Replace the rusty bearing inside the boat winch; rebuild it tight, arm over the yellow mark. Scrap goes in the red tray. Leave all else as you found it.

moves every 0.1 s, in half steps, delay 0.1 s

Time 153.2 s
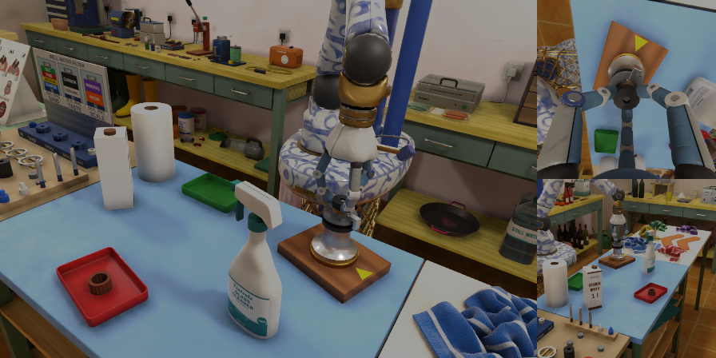C528 R537588403500600500407500463031t500477645i520512646m480512645e544487475

R499500502502606501500
R499500502501606498500
R499500502501604498500
R499500502500604500500
R499500502502606501500
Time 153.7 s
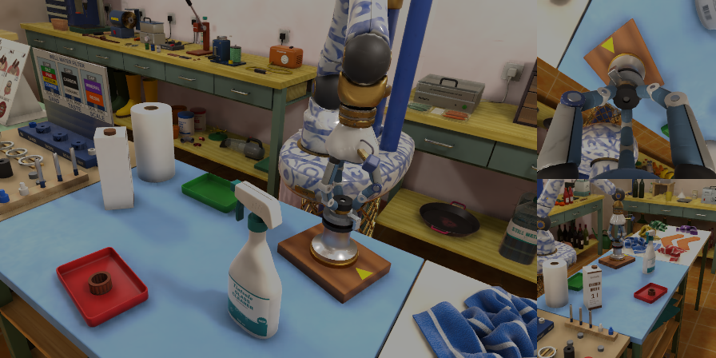C528 R537588403500600500417500556031t500476645i520512645m480512645e547487474

R499500502500606500500
R500500500500606500500
R500498500500604500500
R500500500501598498500e520502497
R499500502500562500500
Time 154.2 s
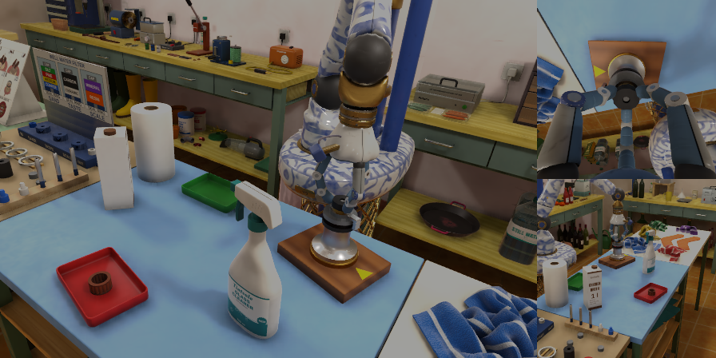C528 R537588403500600500499500600031t500476645i520512645m480512645e551487474

hold
R500498500500504500500
hold
hold
Rt500524488i469483480m529481480
R499500502500498500500t500509497i488494495m511493495
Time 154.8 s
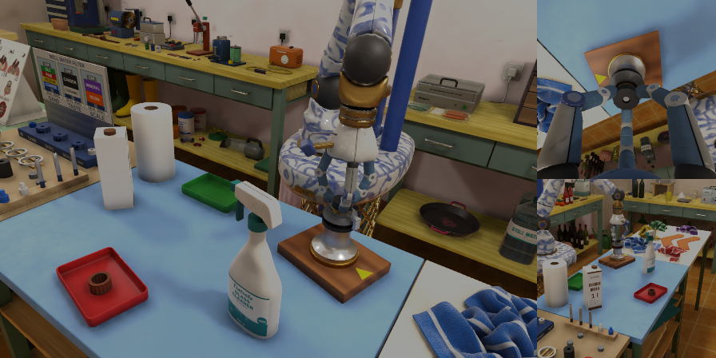C528 R537588403500600500509500600031t500476645i520512645m480512645e552487474

Rt500499500i500500501m500500501
R500500500500492500500t500499500i501501500m499501500
R500500500500460500500t500499500i501501500
R500500500500424500500t500499499i502501499m499501499
R500500500500408500500t500497499i503501499m498502499
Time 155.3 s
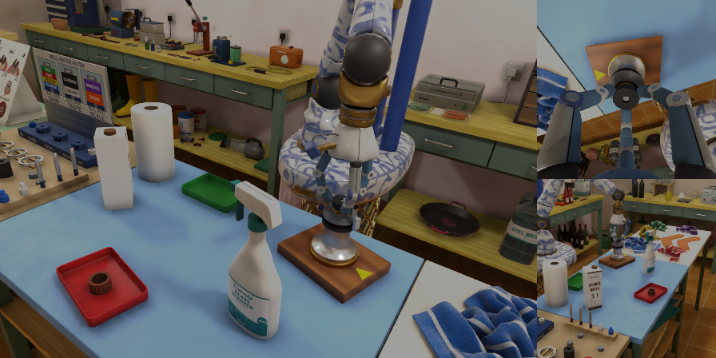C528 R537588403500600500480500598037t500473646i522514646m477513646e551487474

R500500500500404500500i503500499
R498500499499404502500i503500500m498502500
R500498500499406502500t500499501i503501501m498501501
R499498502500406500500t500499501m498501501
R500500500500406500500t500499501
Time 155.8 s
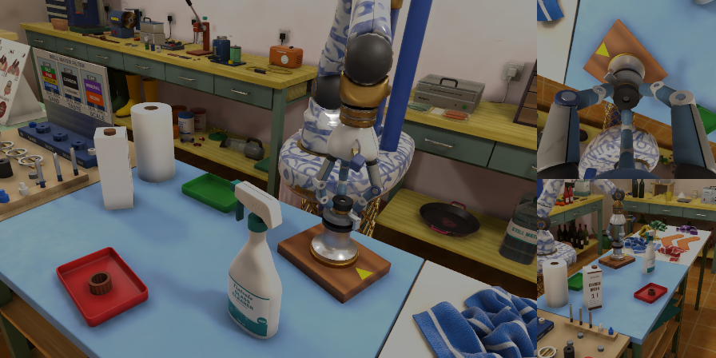C528 R537588403500600500411500546044t500470646i526515646m475515646e547487474

R500500500500404500500m498500501
R500500500500404500500t500499500
R500500500500406500500
R498498499500406500500
R500498500500404500500
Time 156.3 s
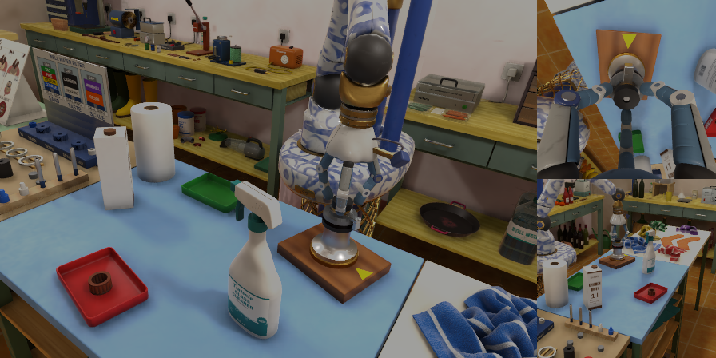C528 R537588403500600500408500460046t500469646i526515646m473515647e544487475

R500500500500410500500
R500500500500444500500
hold
hold
hold
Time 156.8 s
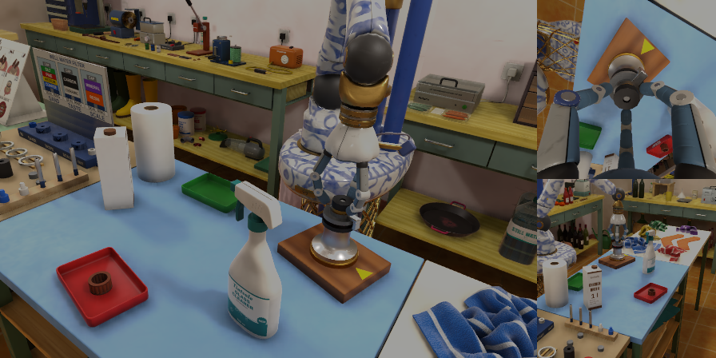C528 R537588403500600500433500426046t500469646i526515646m473515647e543487475

Rt500504500i496498500m505497499
R499500502
Rt500504500
R500498500500502500500t500504500i496498500m504498500
R500498500500504500500t500504500i500501500m504498500
R500500500500510500500t500504500m500501500
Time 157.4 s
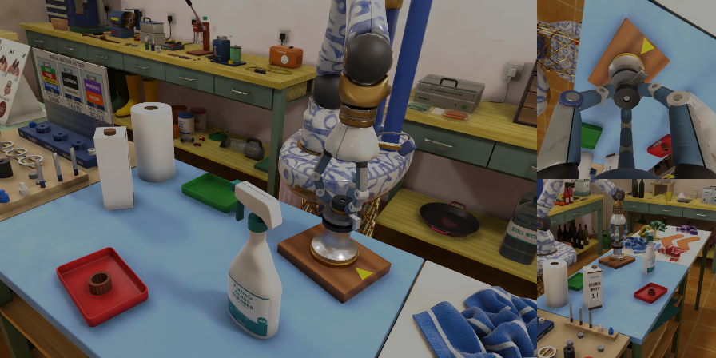C528 R537588403500600500432500427036t500474646i523513647m478513647e543487475

R500500500500542500500t500511496i484491493m515492493
R500500500500576500500t500521490i471483483m527484484
R500500500500592500500t500520490i472485484m525484485
R500500500500594500500t500523488i469485481m526482482
R501498498498594499500i467486480m525481482
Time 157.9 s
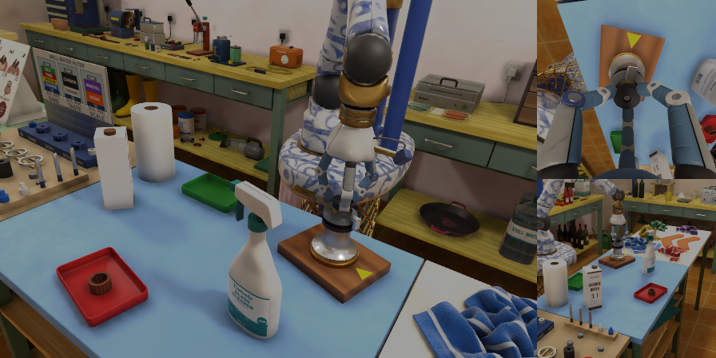C528 R537588403500600500403500474032t500476646i523510646m482514645e544487475

R499498497498596499500t500525487i465485478m527479480
R498498499500596500500t500527484i462484474m530477476
R498498499501596498500t500530482i459482470m533475472
R498498499500596500500t500531481i458482469m533474471
R496498498500596500500m532474472
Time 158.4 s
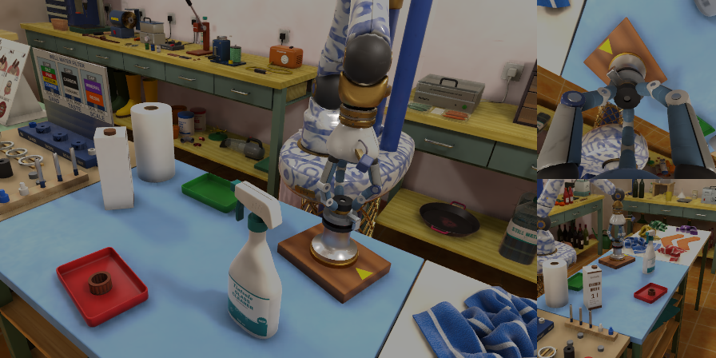C528 R537588403500600500424500565031t500477645i524509646m483514645e548487475

R496498498500596500500i457484469m531473472
R496498500500592500500
R497498501501572498500i456486470m529471473
R502498501501548498500i455488470m527470473
R500498500500536500500i454489469m526469473
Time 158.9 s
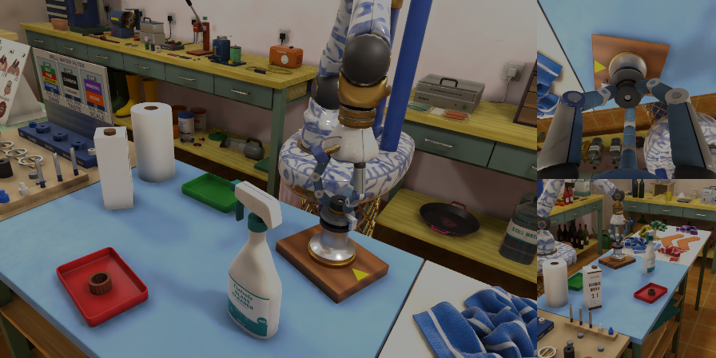C528 R537588403500600500482500598031t500477645i526507646m486515645e550487474

R499500502500488500500
Rt501530482i453490469m525468473
hold
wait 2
Rt501518491i471492485m518481487
Rt500502499i497499499m502498499
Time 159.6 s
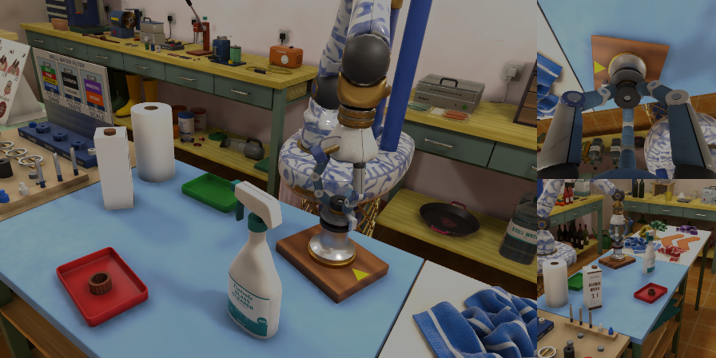C528 R536588403500600500476500597033t500475646i525509646m483514645e550487474

Rt500499500i501500500m499500500
R502500501t500499500i500501500m499500500
Rt500499500i500502500m498500500
Rt500498500i500502500m498500500
Rt500492500i504507500m490504500
Rt500491500i505508500m490504501
Rt500494500i504507500m491503501
Rt500498501i501503500m495501501
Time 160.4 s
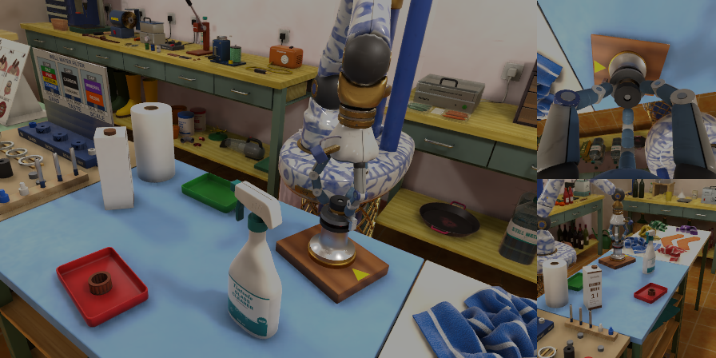C528 R537588403500600500477500597051t500466646i531516646m474517646e550487474

R500492500
R500480500m498500500
R501462503
R501444507
R502434522
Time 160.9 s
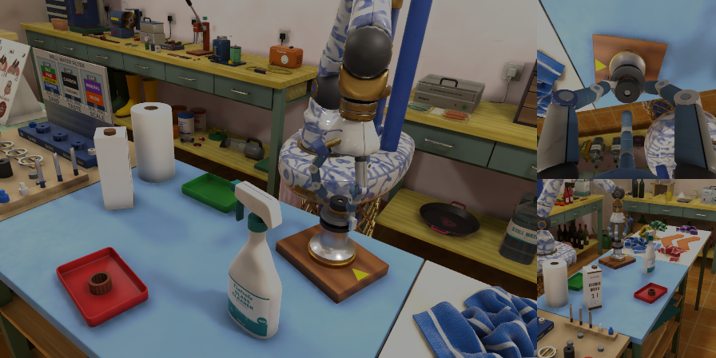C528 R537582403500600500477500597055t500465647i531518646m470518646e549486478

R502440544
R502454551
R503468542
R503482524
R502494510
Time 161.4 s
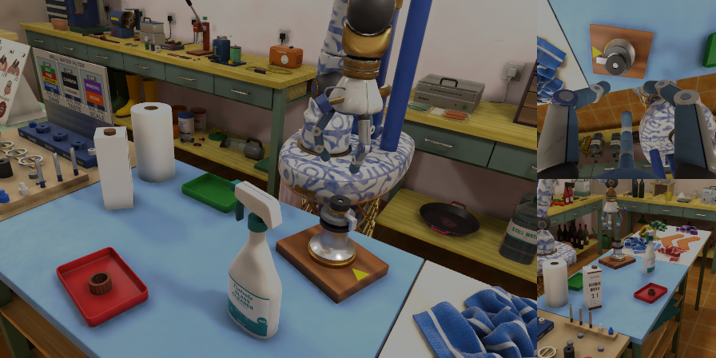C528 R538570413500600499477501597055t500465647i531518646m470518646e547481491

hold
hold
hold
hold
hold
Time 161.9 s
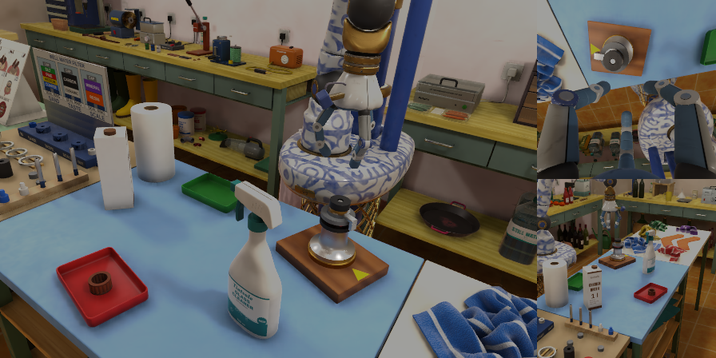C528 R538569414500600500477500597055t500465647i531518646m470518646e547481491

hold
hold
hold
hold
hold
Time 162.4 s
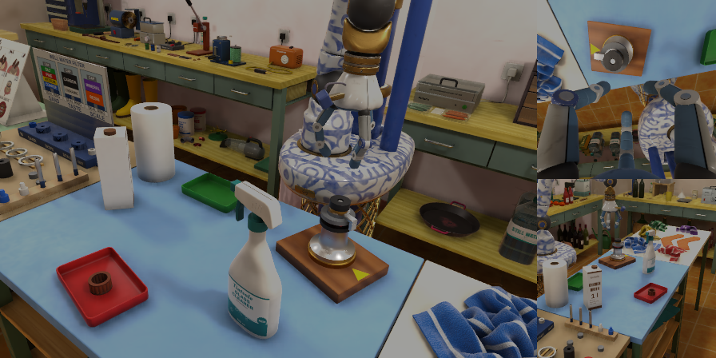C528 R538569414500600500477500597055t500465647i531518646m470518646e547481491

done
